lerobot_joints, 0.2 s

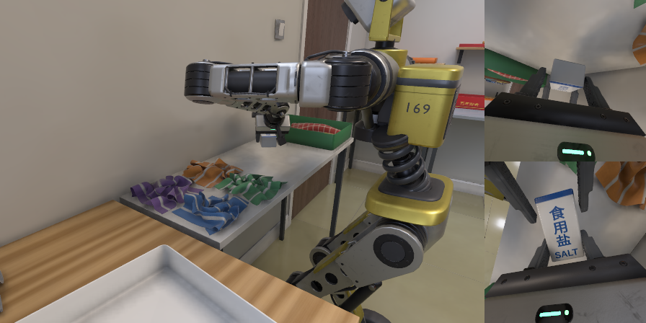R joints 93 38 -103 93 -71 74 -80, 437 -121 102, -19 24 -95, 77 64 1, 55. L joints 89 21 -108 119 -144 50 -109, 399 -80 110, 44 -55 -71, 77 63 0, 72. Torso joints 339. Base. Camera -150 805 413, 57 -75 -35, -79 -61 1
{"right_j1.pos": 92.7, "right_j2.pos": 37.9, "right_j3.pos": -103.4, "right_j4.pos": 92.9, "right_j5.pos": -70.5, "right_j6.pos": 73.8, "right_j7.pos": -79.8, "right_grip.pos": 50, "left_j1.pos": 88.8, "left_j2.pos": 20.6, "left_j3.pos": -108.3, "left_j4.pos": 118.9, "left_j5.pos": -143.8, "left_j6.pos": 50.5, "left_j7.pos": -109.4, "left_grip.pos": 65, "t1.pos": 338.6, "forward.pos": 0.0, "left.pos": 0.0, "turn_left.pos": 0.0}

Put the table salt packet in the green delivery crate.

{"right_j1.pos": 92.8, "right_j2.pos": 38.0, "right_j3.pos": -103.1, "right_j4.pos": 91.3, "right_j5.pos": -69.8, "right_j6.pos": 74.9, "right_j7.pos": -81.1, "right_grip.pos": 41, "left_j1.pos": 90.2, "left_j2.pos": 22.7, "left_j3.pos": -107.6, "left_j4.pos": 123.1, "left_j5.pos": -143.4, "left_j6.pos": 52.6, "left_j7.pos": -108.5, "left_grip.pos": 65, "t1.pos": 338.6, "forward.pos": 0.0, "left.pos": 0.0, "turn_left.pos": 0.0}
